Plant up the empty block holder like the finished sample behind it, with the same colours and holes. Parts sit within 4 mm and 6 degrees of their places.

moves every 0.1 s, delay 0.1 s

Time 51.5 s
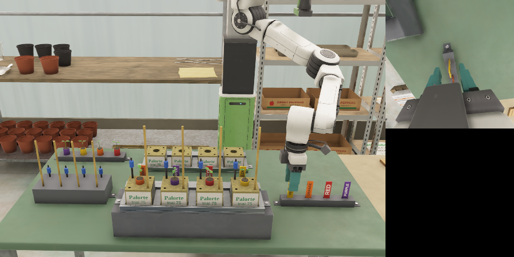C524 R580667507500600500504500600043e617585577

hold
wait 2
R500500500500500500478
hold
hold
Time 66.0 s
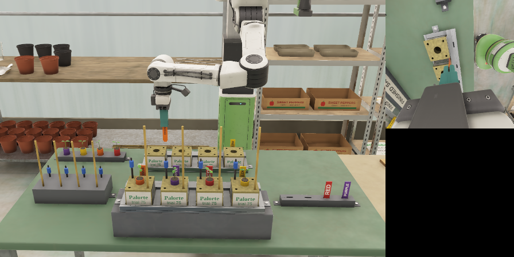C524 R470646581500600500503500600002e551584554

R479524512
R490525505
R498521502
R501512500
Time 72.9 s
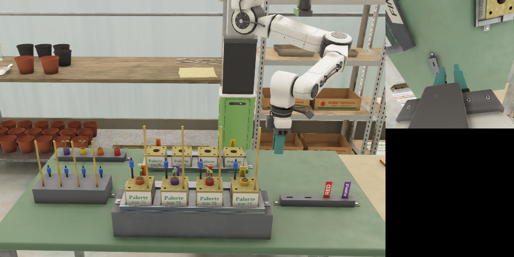C524 R574646526500600500503500600022e629571585

R549508474e502501503
R548510474e500505502
R547513475e497508499
R545517476e493510494
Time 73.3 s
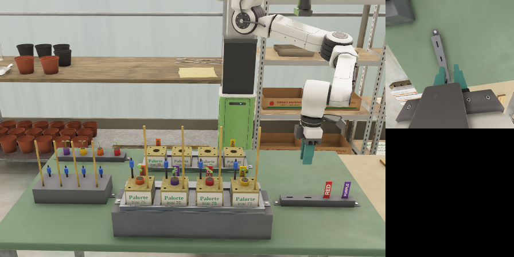C524 R595650514500600501503500600022e630571586

R537523480e490513492
R520528488e489517493
R507529496e491516496
R500524499
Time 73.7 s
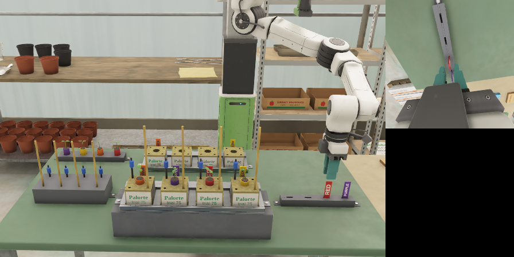C524 R610659506500600501503499600022e626577583

R500516500
R499508500
hold
hold
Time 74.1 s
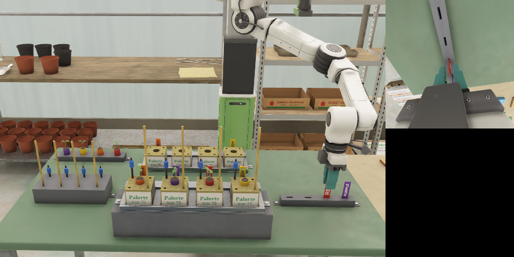C524 R611667506500600500503500600022e624581583

hold
R500499500500500500478
hold
hold
hold
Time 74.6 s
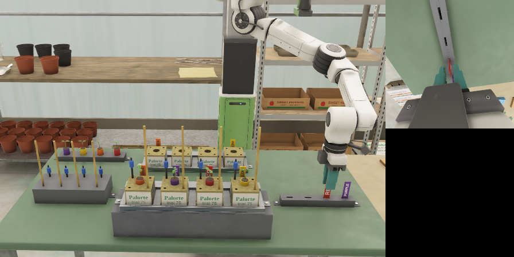C524 R610667506500600500503500600017e624581583

hold
hold
R500496500
R500485500
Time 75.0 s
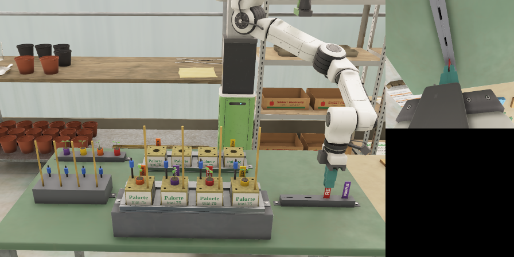C524 R610667506500600500503500600002e624581583

R500472501
R499463502
R493461506e512477506
R479467516e513478509
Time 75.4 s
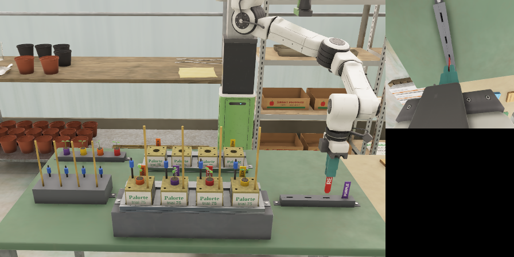C524 R610654506500600500503500600002e627576584

R467475527e514484514
R460483532e512490514
R458488533e509493511
R456491534e505495506
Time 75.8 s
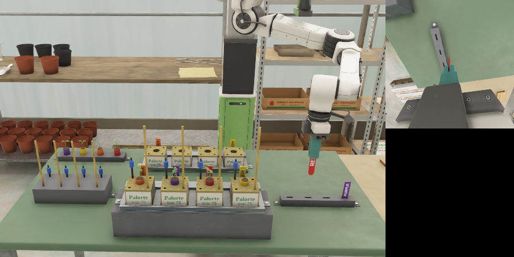C524 R596645518501600499503501600002e633569589

R456493535e502496502
R456496535
R456497534
R456497534
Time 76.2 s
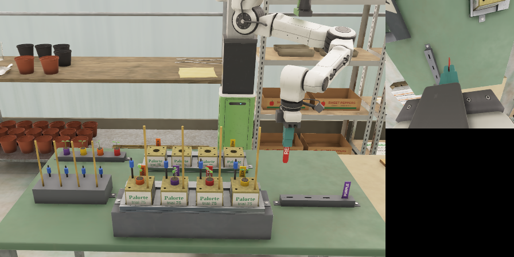C524 R578642532501600500503500600002e634567590

R456498535
R456500535e490503487
R456501534e488504484
R456501534e484507481
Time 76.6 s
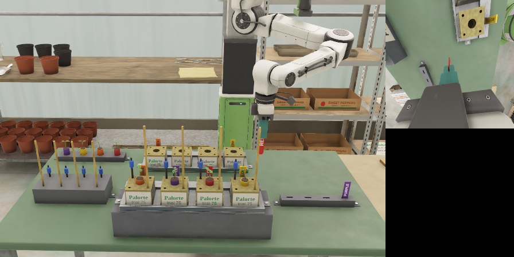C524 R559642547500600500503500600002e631569587

R456502535e480511479
R457503534e476512477
R457504534
R457506534
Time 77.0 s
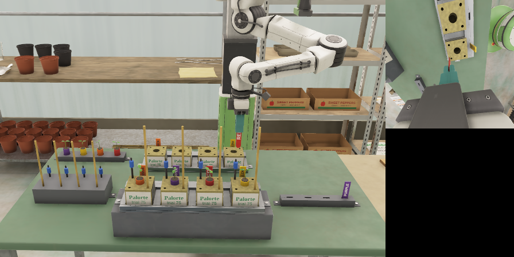C524 R541643562500600500503500600002e622573578

R456508534
R457510534
R460513532
R466519527
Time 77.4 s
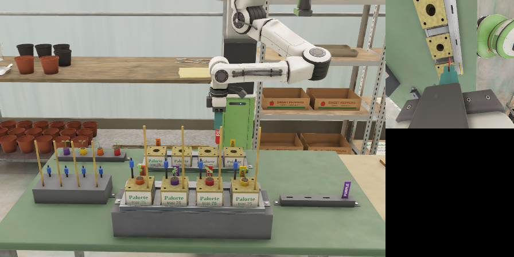C524 R522647577500600500503500600002e606581567

R474523520
R486524511
R496520504e495508501
R500512500
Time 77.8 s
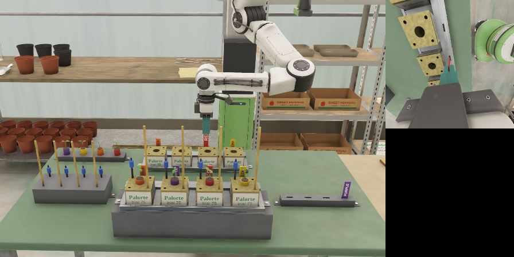C524 R513656584501600500503500600002e593591564

R500505500
hold
hold
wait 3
R501500500
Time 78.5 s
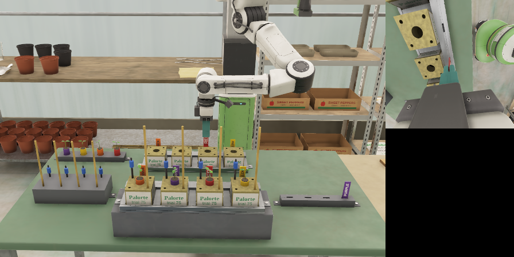C524 R513659584500600500503500600002e593592565

R502502500
R503503500
R504503500
R504503500
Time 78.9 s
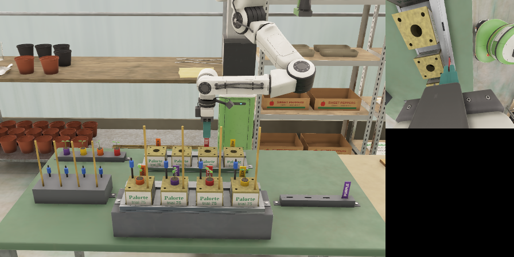C524 R514660584500600500503500600002e594592565

R502504500
R500505500
R500506501
R500506500
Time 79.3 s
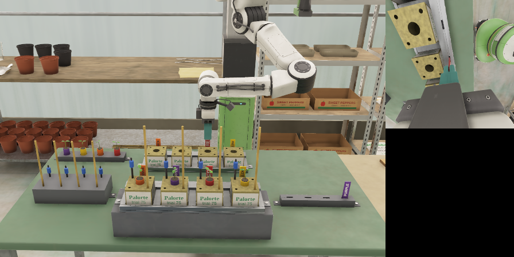C524 R515662584500600500503500600002e595592566

R500505500
R500505500
R500506500
R500506500
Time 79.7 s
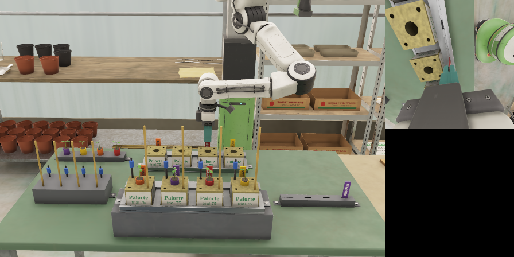C524 R515664584500600500503500600002e595593566

R500505501
R500505501
hold
hold
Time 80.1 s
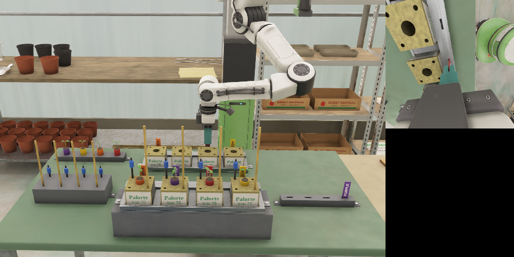C524 R515666584500600500503500600002e595595567

R500500500
hold
hold
hold
hold
hold
R500500500500500500520
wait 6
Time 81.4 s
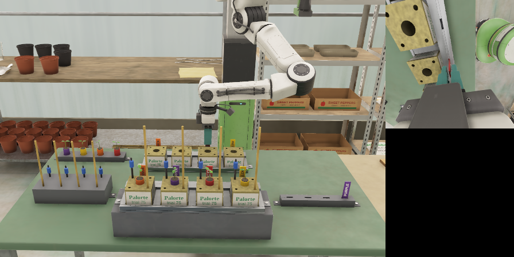C524 R515666584500600500503500600016e595595567

hold
R499493500
R499481500
R504471497
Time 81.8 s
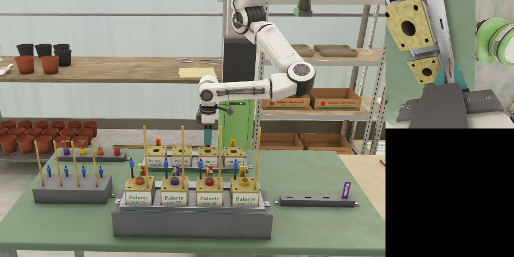C524 R515665584500600500503500600022e595594567

R513468492
R524470484
R535477476
R543483470
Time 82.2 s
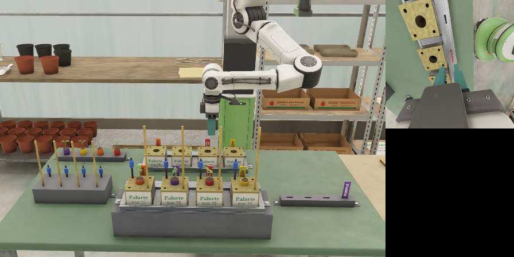C524 R520653580500600500503500600022e601586566

R546488468
R546491468
R546493468e534477526
R547495468e530479526
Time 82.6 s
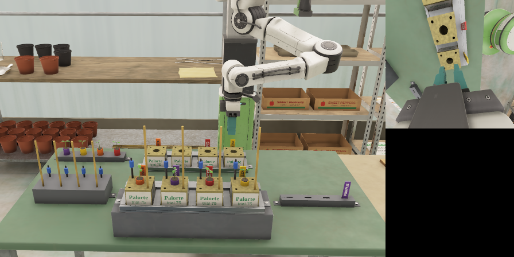C524 R539647567500600500503500600022e620576576

R547496467e527483526
R547497467e522486524
R547497467
R546498468
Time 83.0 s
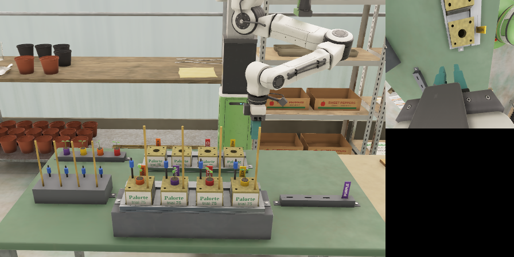C524 R559645552500600500503500600022e632568587

R546499468
R547500467
R547501467e505495507
R547502468
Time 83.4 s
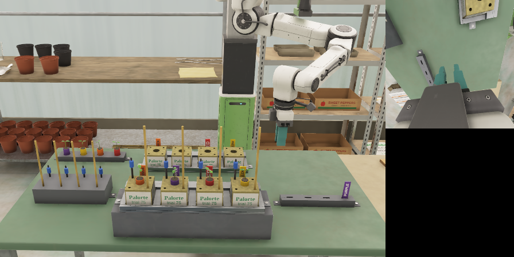C524 R579645538500600501503499600022e636566594

R547503468
R546504468
R546505467
R546507467e493504490
